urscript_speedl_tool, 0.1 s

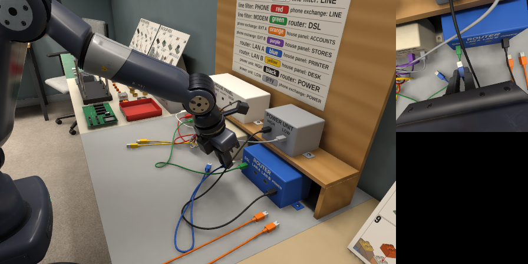R 75 407 589, 33 92 22, 57 0 -82, 13. Base. Camera 486, 0 48 88, 100 -1 0

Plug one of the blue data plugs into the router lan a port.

speedl(in_tool([0.006, 0.076, 0.044, -0.15, 0.07, 0.29]), a=5)
rq_move(255)
set_base([0.000, 0.000, 0.00])
